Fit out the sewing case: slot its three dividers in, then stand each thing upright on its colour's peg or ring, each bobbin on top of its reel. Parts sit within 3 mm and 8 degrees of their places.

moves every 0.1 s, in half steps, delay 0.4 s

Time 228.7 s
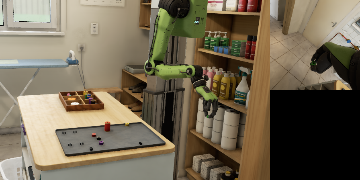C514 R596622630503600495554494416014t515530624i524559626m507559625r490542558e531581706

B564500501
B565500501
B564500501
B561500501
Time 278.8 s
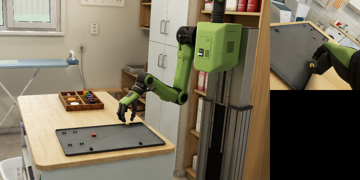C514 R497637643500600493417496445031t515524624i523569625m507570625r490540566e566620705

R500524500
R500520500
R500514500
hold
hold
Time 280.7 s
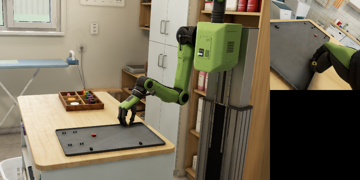C514 R497642643500600493417496445016t515529625i523560625m507562625r490540566e568620706

Rt501507499i500499499m499498500r500500498
R498490500r500500497
R494476499t501505499
R470464504500508502500i499497499m500498499r500500497
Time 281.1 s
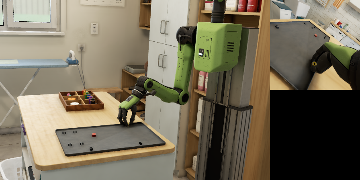C514 R497642643500600493417496445015t515528625i524556626m507562625r490540566e568620706

R434458512499518504500t500504499
R402458523499528504500r500501498
R388460534500536502500m500498499r500501498
R385464548500540502500
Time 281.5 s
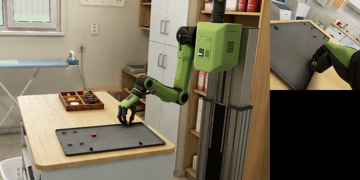C514 R496639643499600493416496445013t515531624i524556625m506562625r490540564e566620706

R388470561502544500500t500505499
R393476574502546498500t500507498i499496499m500497499r500500499
R397478583502548498500r500501498
R405482591502548498500
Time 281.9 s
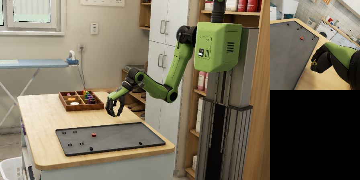C514 R478631647496600493408494462013t515531624i524556625m506561625r490541561e549617707

R410484597502550500500m500496499
R419486605502550500500r500500499
R426486610502552500500
R435486614500554500500
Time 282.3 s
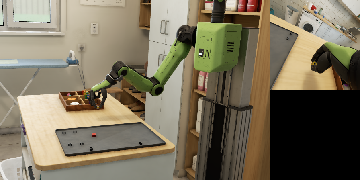C514 R454625661496600495400495495012t515531624i524556625m506561625r490542559e530608712

R442488618500554500500
R452490622500554500500
R459490626500556500500
R469492628500558502500
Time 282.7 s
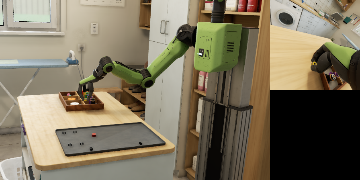C514 R436622683495600498406496533012t515531624i523556625m506561625r490542558e518599719

R479494630500558502500
R489496631502560502500
R499500631501562504500
R512508626502562502500
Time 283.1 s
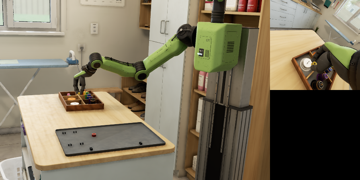C514 R424620708495600499427497568012t515531624i523556625m506561625r490542558e510589725

R525516616502558500500
R530520593502550498500
R527516562502536498500
R519510535502520500500
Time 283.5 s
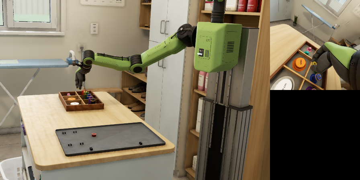C514 R420620736494600501464497593012t515531624i523556625m506561625r490542558e505580731

R509504512502508500500t500504499i500497499m500497498
Rr500500501
hold
Rt501505499i499498499m500498499r500500502
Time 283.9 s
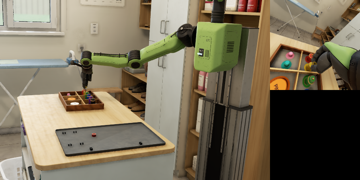C514 R425624757495600503501497600012t515531624i523556625m506561625r490542558e503575734

hold
hold
R500500500500502502500
R498500500
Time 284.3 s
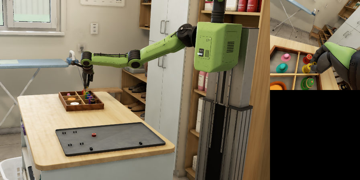C514 R426624759494600504504496600013t514530624i524555625m506560624r490542558e503575734

R498500500499504504500
R498500500499504504500
R498500500499504504500
R498500500499504504500
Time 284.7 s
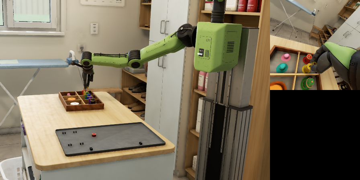C514 R426624759494600504505496600013t515530624i523555625m506561625r490542560e503575734

R498502500499506506500
R498502500499506506500
R498504500
R500506500500500502500
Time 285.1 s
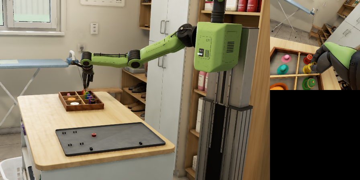C514 R426624759492600504508497600013t515530624i523556625m506561625r490542560e503575734

R500510500
R500510500
R500506500
hold
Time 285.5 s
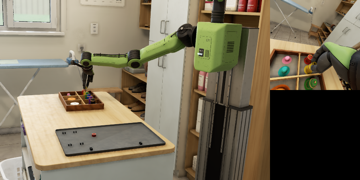C514 R425625759489599503511498599013t515530624i523556625m506561625r490542560e502575734

hold
R500508500500498500500t500507498i499497499m500497499r500499500
R500516500500496500500t500511497i499495498m500495498r500500499
R500520498500496500500t501515496i499493498m500493498r500500498
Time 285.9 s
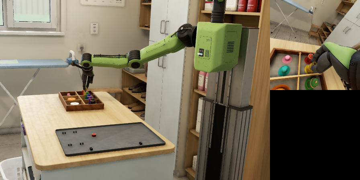C514 R425627759488599503511498599013t515530624i523556625m506561624r490542560e503575734

R500522498500496500500
R500524500500496500500t501516495i498492497m499492497r500501498
R500522500500496500500t501517494i498491496m499491496
R500508500500500500500t502518494i498490496m499490496r500501498
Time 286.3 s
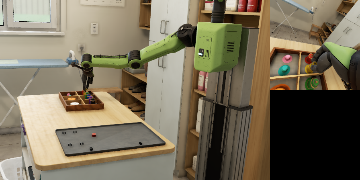C514 R425628759488599503510498600012t515531624i523555625m507560624r490542559e503576733

R500496500i498491497m499491497
R500494500500502500500
R500496500500502500500t501515495i498493497m500492497
R502496500t501512497i499495498m500493498
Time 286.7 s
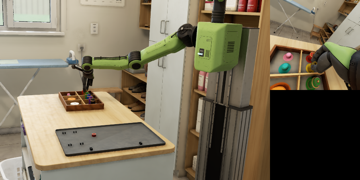C514 R425631759488599503507498600010t515532624i523554625m506560624r490543557e503577733

hold
Rt501510497i499495498m500494497
R500496500t500504499i499498499m500498499
Rt500499500i500501500m500501500
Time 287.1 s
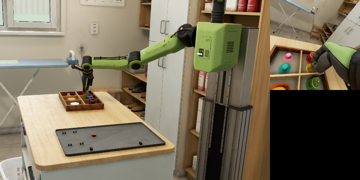C514 R425631759488599503508498600010t515532624i523554625m506560625r490543556e503577733

Rt500498500i500502500m500502500
R500494498t500497500i500503500m500503500
R500480498500504500500t500496500i500504500m500504500
R499466494t500494500i500512500m500508500r500498504
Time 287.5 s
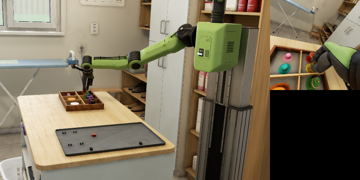C514 R425630759488599503508498600011t514531624i523555625m506561625r490543556e503577733

R488456462498486498500t501496500i500511500m500506500r500499505
R478454427497466495500i500509500r500499505
R478458397497452493500r500499506
R484468381498444491500r500499505
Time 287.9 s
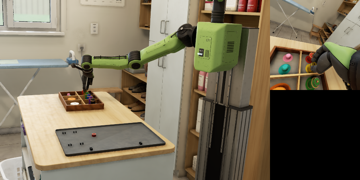C514 R425628759488599503510498600018t514528624i523558625m506564625r490543556e503576733

R494482374496442491500r500499504
R501490371496442491500
R507496370496442491500
R513500372497444493500
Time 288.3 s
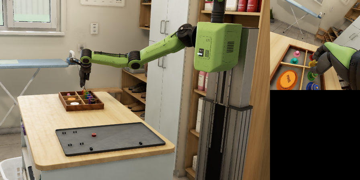C514 R421619745491600500489499599031t515524624i524569625m506570625r490541562e503577732

R517502373497444495500
R519504371495446495500
R521506370495446497500
R525506370496446499500
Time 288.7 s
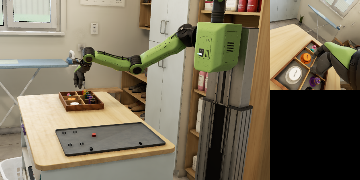C514 R422616717499600496448503585031t515524624i524570625m506570625r490540566e505583724

R529508373496446499500
R531510372496448501500
R531512372495448503500
R535514373495448503500
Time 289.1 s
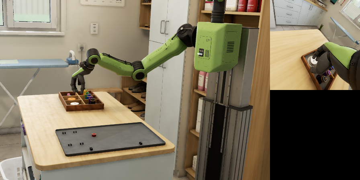C514 R427617690504600494418507557031t515524624i524570625m506570625r490540566e508590714

R537516373495450505500
R539516373495452505500
R540520376497452505500
R542524378496452507500
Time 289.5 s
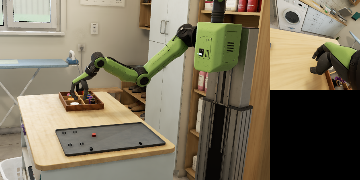C514 R434619663506600493402507520031t515524624i524570625m506570625r490540566e513595702

R547528382496454509500
R551534384496456509500
R554544397501458506500
R554548414501462506500
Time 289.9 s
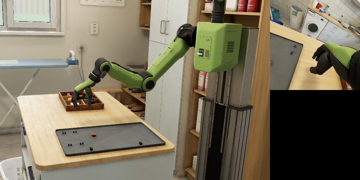C514 R442622637505600493402504482031t515524624i524570625m506570625r490540566e519598688

R545542438501474504500
R531530462500484502500
R517514481500492500500
hold
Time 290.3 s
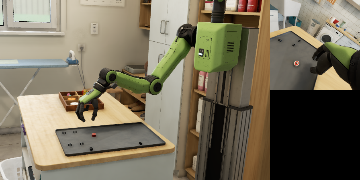C514 R453630613502600493413498451031t515524624i524570625m506570625r490540566e527600675

hold
hold
hold
R500510500
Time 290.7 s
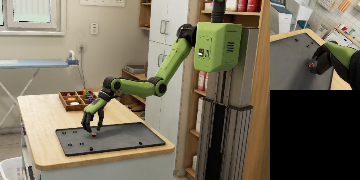C514 R460637604500600494421497439031t515524624i524570625m506570625r490540566e532600671

R498520500
R498524500
R498520500
R500514500
hold
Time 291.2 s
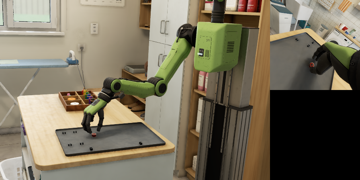C514 R460638603501600494421497439031t515524624i524570625m506570625r490540566e532600671

hold
hold
Rt500505500i500496500m500495500
hold
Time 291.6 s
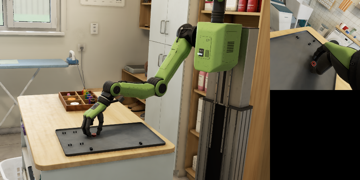C514 R460642603501600494421497439031t515524624i524570625m506570625r490540566e532600671

Rt500505500i500496500m500495500
Rt500504500i500496500m500495500
Rt500504500i500496500m500495500
Rt500504500i500496500m500495500
Rt500504500i500495500m500495500
Rt500499500i500495500m500500499
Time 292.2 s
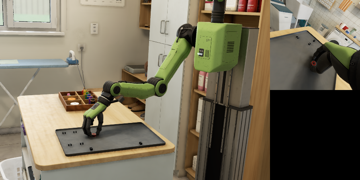C514 R460642603501600494421497439022t515528624i524566625m506565625r490540566e532600671

Rt500503499i500499500m500498499
Rt500509497i499499499m500497498r500500498
R500490502t500508498i500500499m500497499r500500497
R498474502t500505499m500498499
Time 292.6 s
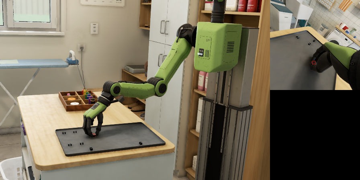C514 R460642603501600494421497439015t515531625i524562626m506561626r490540566e532600671

R480464518500508500500t500505499i500498499m500497499r500500497
R449466546500520500500
R424472571500528502500t501505499r500501498
R415474587500534500500r500501498
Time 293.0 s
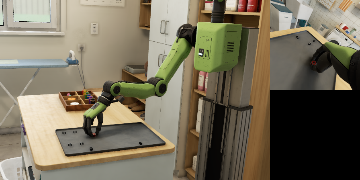C514 R460641603501600494421497439014t515532624i524562625m506561625r490540564e532600671

R417478596500538498500
R422478601500538498500
R429484607500538498500
R431484614500538498500
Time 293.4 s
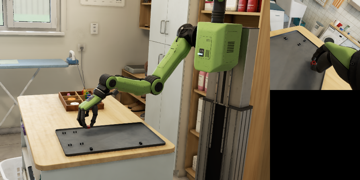C514 R450634612499600494414496449014t515532624i524561625m506561625r490541561e526599675

R437486617500540498500
R442488620500540498500
R448490621502540498500
R456490623502540498500
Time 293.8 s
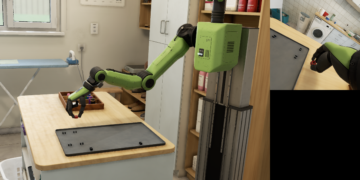C514 R433630633500600494403498475014t516532624i524561625m506561625r490541560e516595685

R461488625500540498500
R465488627500542500500
R471490629500542500500
R479492629502542498500
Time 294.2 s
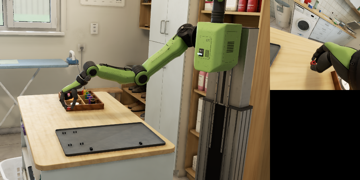C514 R420627658500600494400500505014t516532624i524561625m506561625r490541560e509590696

R485490630502544498500
R491490629500546500500
R497492631502546500500
R503492632502546500500
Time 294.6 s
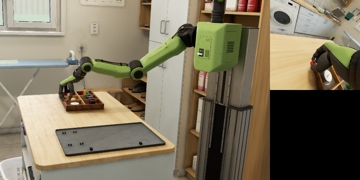C514 R412625685499600494407501536014t516532624i524561625m506561625r490541560e504585707

R510492629502548500500
R518494629502550502500
R527496627503550503500
R533498626504550501500
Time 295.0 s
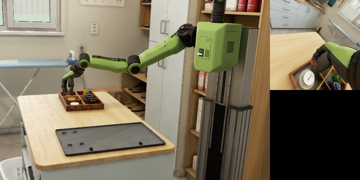C514 R408624713498600495424501565014t516532624i524561625m506561625r490541560e501580718

R539502619504550501500
R545506611504550501500
R544506588504542499500t500506498
R533504561504530499500
